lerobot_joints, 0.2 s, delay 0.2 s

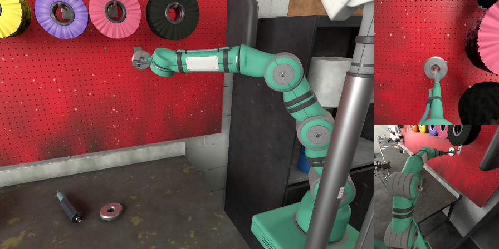R joints -50 22 2 70 -104 58 155, 730 444 571, 100 0 -7, 7 21 98, 0. Torso joints 587. Camera -399 651 703, 88 -31 -38, -33 -94 0
{"j1.pos": -50.3, "j2.pos": 22.1, "j3.pos": 1.9, "j4.pos": 70.4, "j5.pos": -103.8, "j6.pos": 58.5, "j7.pos": 154.7, "grip.pos": 0, "t1.pos": 586.6}

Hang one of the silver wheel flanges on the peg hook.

{"j1.pos": -50.2, "j2.pos": 22.0, "j3.pos": 2.0, "j4.pos": 70.4, "j5.pos": -104.1, "j6.pos": 58.3, "j7.pos": 155.1, "grip.pos": 100, "t1.pos": 586.7}
